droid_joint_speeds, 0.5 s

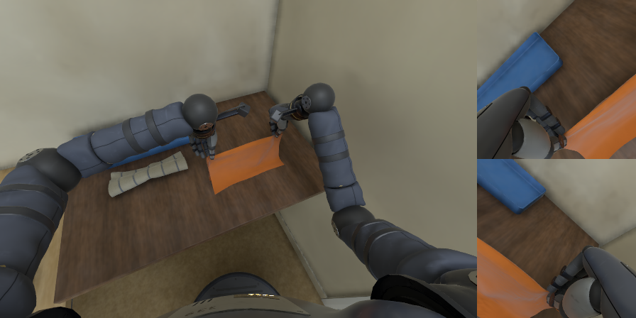R joints 31 13 -11 103 25 -94 -4, 582 -169 125, -2 0 -100, 92 39 -2, 0, tips 14 39 124, 19 52 126, 3 49 125, -13 47 122, -28 49 109. L joints 67 24 -74 105 47 -100 86, 509 48 125, -22 -6 -97, -94 -24 23, 0, tips 13 -38 125, 17 -51 125, 5 -50 125, -13 -47 121, -27 -49 109. Torso joints 763. Base. Head -5 53. Camera 124 -5 605, 60 -5 -80, -8 -100 0

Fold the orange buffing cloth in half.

[0.34, -0.01, -0.36, -0.79, 0.07, 0.32, 0.06, 1.00, 0.000, 0.000, 0.000, 0.000, 0.000, 0.000, 0.000, 0.000, 0.000, 0.000, 0.000, 0.000, 0.000, 0.000, 0.000, -0.10, -0.04, 0.01, -0.50, -0.09, 0.36, -0.33, 1.00, 0.000, 0.000, 0.000, 0.000, 0.000, 0.000, 0.000, 0.000, 0.000, 0.000, 0.000, 0.000, 0.000, 0.000, 0.000, 0.002, 0.000, 0.000, 0.000, 0.00, 0.00]
